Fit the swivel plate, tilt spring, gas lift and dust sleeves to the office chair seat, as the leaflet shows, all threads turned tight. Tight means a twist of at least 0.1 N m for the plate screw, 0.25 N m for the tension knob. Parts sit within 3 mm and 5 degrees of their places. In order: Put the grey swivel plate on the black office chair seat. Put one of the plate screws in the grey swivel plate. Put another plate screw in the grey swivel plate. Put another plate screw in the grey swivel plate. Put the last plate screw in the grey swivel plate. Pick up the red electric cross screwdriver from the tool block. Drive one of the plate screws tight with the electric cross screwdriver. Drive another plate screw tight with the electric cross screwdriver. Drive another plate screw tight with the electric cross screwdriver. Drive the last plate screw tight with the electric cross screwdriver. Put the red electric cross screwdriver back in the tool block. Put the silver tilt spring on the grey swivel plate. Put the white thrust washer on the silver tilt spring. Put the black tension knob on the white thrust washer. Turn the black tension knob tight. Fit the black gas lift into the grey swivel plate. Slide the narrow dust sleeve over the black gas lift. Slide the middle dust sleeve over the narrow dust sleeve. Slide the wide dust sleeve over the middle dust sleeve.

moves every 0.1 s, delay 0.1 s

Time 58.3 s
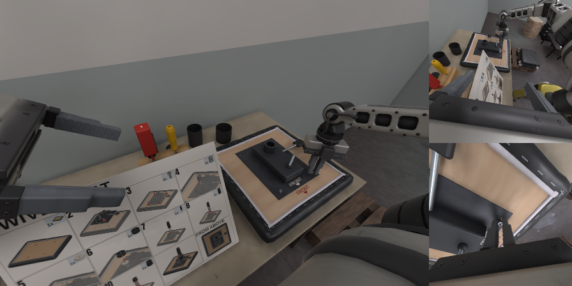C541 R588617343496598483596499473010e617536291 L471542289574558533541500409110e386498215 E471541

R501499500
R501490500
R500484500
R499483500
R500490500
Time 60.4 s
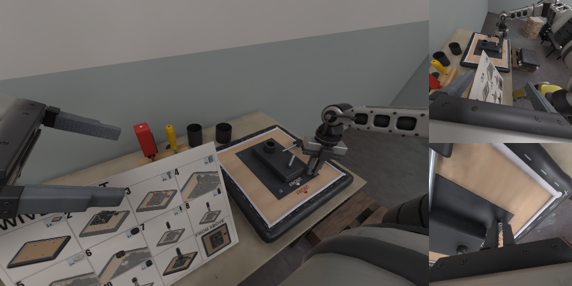C541 R587618343496598483596500473018e616535291 L471541289574558533541500409110e386498214 E471541

hold
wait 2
R500484500
R499466501
R498453500
R494448499
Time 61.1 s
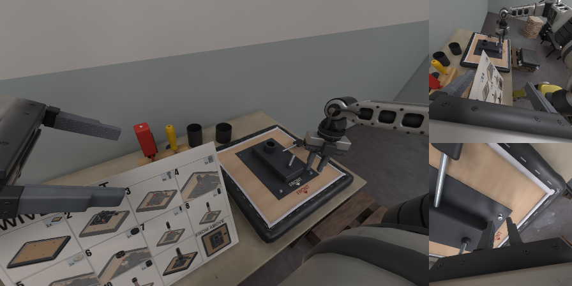C541 R587611343496599483596500473026e617536289 L471541289574558533541500409110e386498214 E471541

R479455498
R462466497
R449481497
R443494497
R442500496
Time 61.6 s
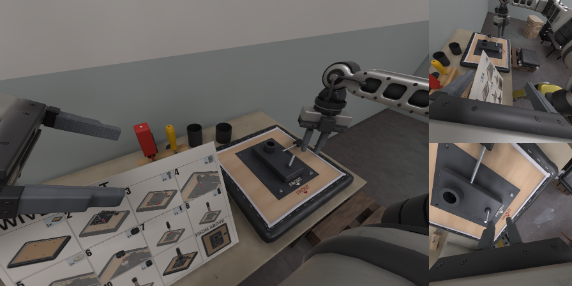C541 R572590342496599484596499473026e616534292 L471541289574558533541500409110e386498214 E471541

R442501495
R442503496e474489533
R442505496e469488534
R442508496e465490534
R443510496e462494532
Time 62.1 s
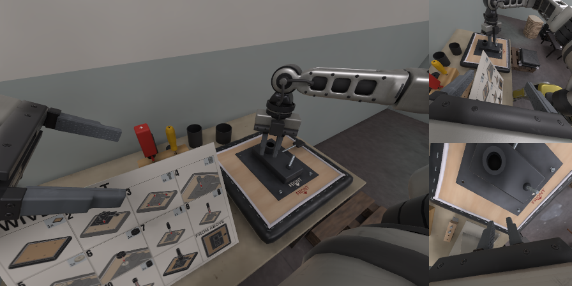C541 R540592340496598483596499473026e602529311 L471542289574558533541500409110e386498214 E471541

R444513496e458495530
R445516496e455497527
R446519497
R446521497
R446523497
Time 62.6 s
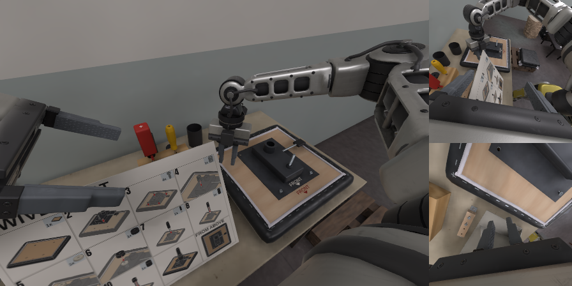C541 R509599338496598483596499473026e578527327 L471541289574558533541500409110e386498214 E471541

R446523497
R448522497
R452521498
R463517499
R475511499
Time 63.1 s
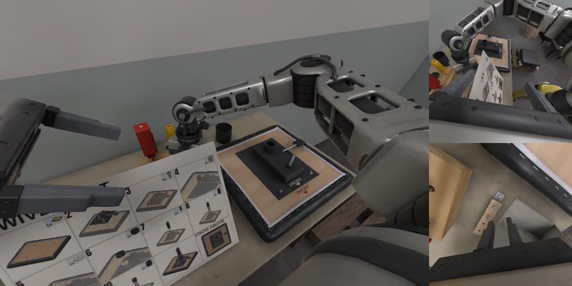C541 R480611336496598483596499473026e550534333 L471541289574558533541500409110e386498214 E471541

R488505500
hold
hold
R500500501
hold
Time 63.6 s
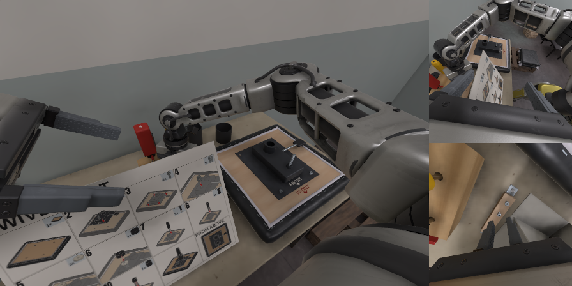C541 R474614335496598483596499473026e543536332 L471541289574558533541500409110e386498214 E471541

R500502500
R499514498
R497526496
R497526496
R499518498
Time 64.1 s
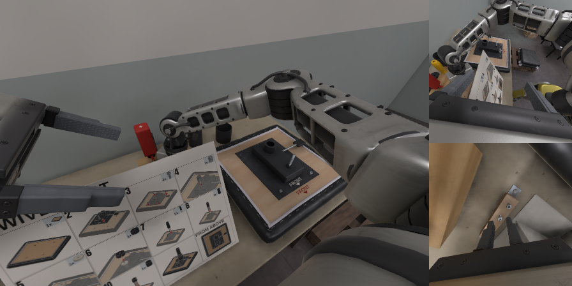C541 R473622334496598483596499473026e541539332 L471541289574558533541500409110e386498214 E471541

R500509499
hold
hold
R500500500500500500474
hold
hold
